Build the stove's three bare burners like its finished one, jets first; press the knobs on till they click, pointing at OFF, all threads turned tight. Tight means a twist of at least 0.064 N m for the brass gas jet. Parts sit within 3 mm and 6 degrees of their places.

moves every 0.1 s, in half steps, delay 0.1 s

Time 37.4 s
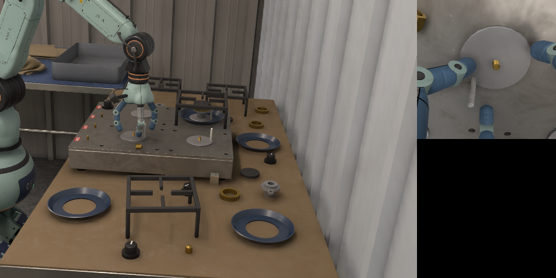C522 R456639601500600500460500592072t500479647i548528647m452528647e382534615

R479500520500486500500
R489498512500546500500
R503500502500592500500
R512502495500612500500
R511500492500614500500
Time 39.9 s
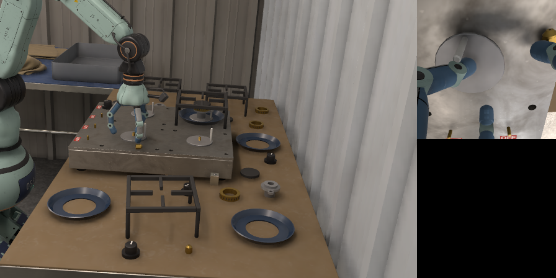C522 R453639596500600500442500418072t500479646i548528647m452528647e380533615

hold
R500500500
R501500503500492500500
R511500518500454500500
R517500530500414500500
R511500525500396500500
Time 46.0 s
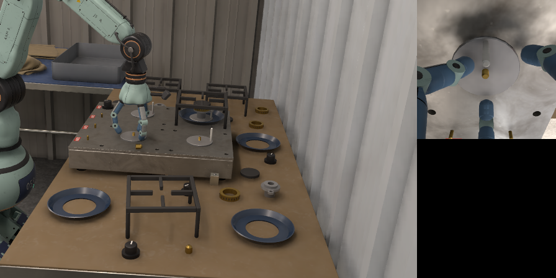C522 R454640600500600500451500413060t500477647i539523648m460523648e380533615

Ri494496500m506497500
Ri493496500m506496500
Ri494497500m506497500
Ri494497500m506497500
Ri494496500m506497500
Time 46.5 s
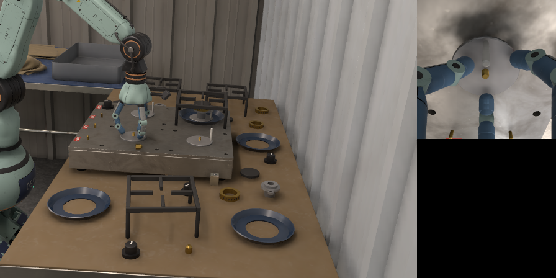C522 R454640600500600500452500413046t500477647i530517648m469518648e380533615

Ri494496499m506496500
Rt500505500i493496499m507496499
Ri493496499m507496499
Rt500506500i494497499m507496499
Rt500506500i495497500
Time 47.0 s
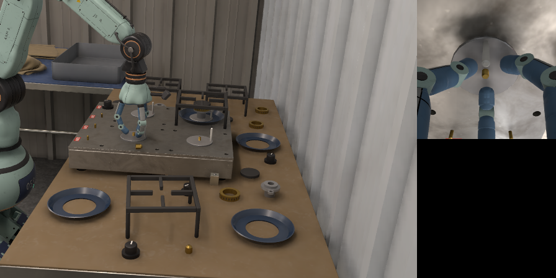C522 R454640600500600500452500413028t500482647i520512647m479512647e380533615

Rt500506500i495497500m505497500
Rt500506500i495497500m505497500
Rt500506500i495497500m505497500
Rt500506500i495497500m505497500
Rt500506500i495497500m505497500
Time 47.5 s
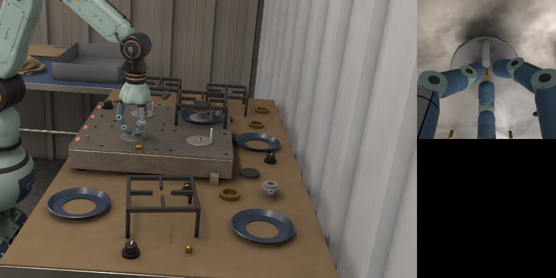C522 R454640600500600500452500413011t500491647i513507647m486508647e380533615

R500500500500508500500t500502500i495497500m505497500
R500500500500516500500t500500499i495497499m501499499
R500500500500518500500i494497499
R500502500500518500500t500509496i492496495m509494495
R500502500500518500500
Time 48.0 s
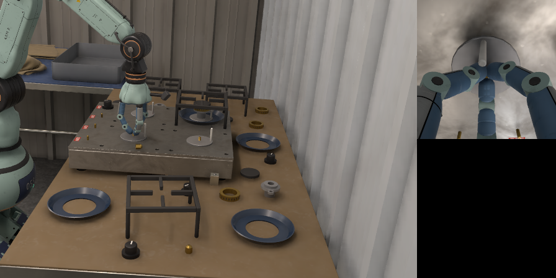C522 R454640601500600500442500418003t500492647i507504647m489507647e380533615

R500500500500518500500t500508497
R503500499500518500500
R503502499500518500500
R503504499500518500500
R503504499500518500500
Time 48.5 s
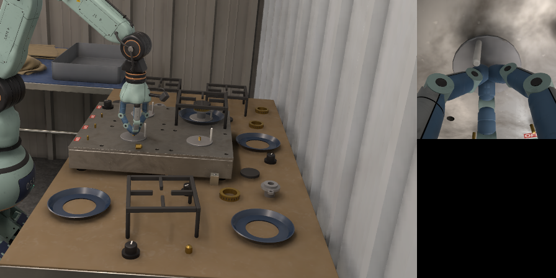C522 R454639601500600500429500430000t500495647i506506646m492505646e380533615

R501504498500518500500
R501504498500516500500
R503504499500510500500
hold
hold
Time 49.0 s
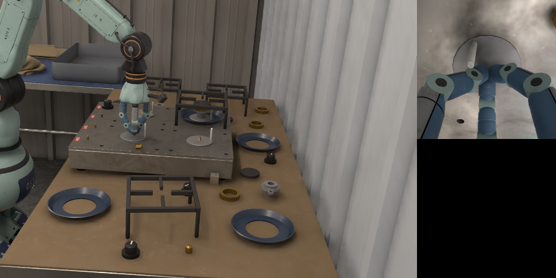C522 R454639601500600500420500440000t500495647i506506646m492505646e380533615

R500500500500500500500
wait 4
Rt500502498i498496498m503498498
Rt500492500i505501500m496502500
Rt500485500i512505501m490505501
Rt500485500i512506501m489506501
